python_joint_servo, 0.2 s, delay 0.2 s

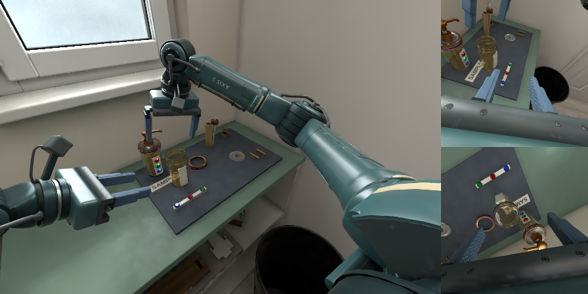R joints 81 31 -59 80 -100 102 -131, 558 -159 217, 12 18 -98, 6 98 19, 110. L joints 49 32 -49 121 -113 57 -3, 430 -35 205, 28 -83 -48, -95 -31 -2, 50. Torso joints 377. Base. Head -31 36. Camera 104 -45 500, 69 -42 -59, -51 -86 0
right.servo_j([1.421, 0.546, -1.035, 1.399, -1.743, 1.778, -2.285])
right.gripper.move(0.110)
left.servo_j([0.857, 0.564, -0.853, 2.114, -1.966, 1.003, -0.046])
left.gripper.move(0.050)
torso.move(0.377)
base.move(0.000, 0.000, 0.000)
head.move(-0.540, 0.626)

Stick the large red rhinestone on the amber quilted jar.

right.servo_j([1.463, 0.415, -1.220, 1.168, -1.777, 1.772, -2.738])
left.servo_j([0.851, 0.384, -0.991, 1.844, -2.004, 0.942, -0.213])
